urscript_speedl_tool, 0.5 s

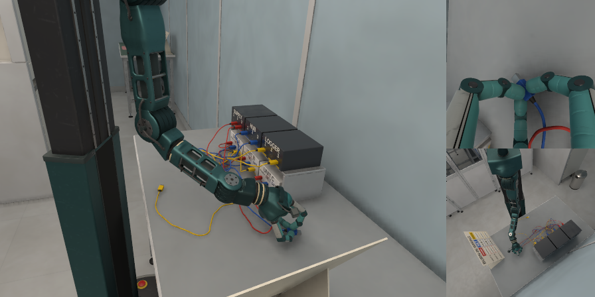R 222 572 683, 59 80 3, -80 59 -3, 8, tips 0 -3 132, 15 9 136, -15 9 136. Base. Camera 596, 1 42 91, 100 -3 0

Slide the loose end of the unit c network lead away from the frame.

speedl(in_tool([0.081, 0.080, -0.045, 0.01, 0.17, 0.22]), a=5)
rq_move(255)
set_thumb([0.000, 0.010, -0.011])
set_index([0.004, -0.006, 0.004])
set_middle([-0.004, -0.006, 0.004])
set_base([0.000, 0.000, 0.000])
